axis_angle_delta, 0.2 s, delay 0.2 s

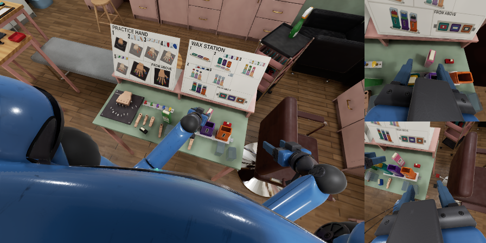R 394 -271 301, 62 25 -74, 38 -93 1, 60. L 520 48 180, 72 -13 -69, -18 -98 0, 64. Base. Camera 88 20 902, 43 14 -89, 31 -95 0

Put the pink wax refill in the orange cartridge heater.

right position: 0.1 0.0 -0.1; rotation: 0.42 0.89 0.15 0.1
left position: 4.2 -3.1 -2.6; rotation: 0.03 0.03 -1.00 7.6; gripper: 5.2
base: 0.0 0.0 0.0
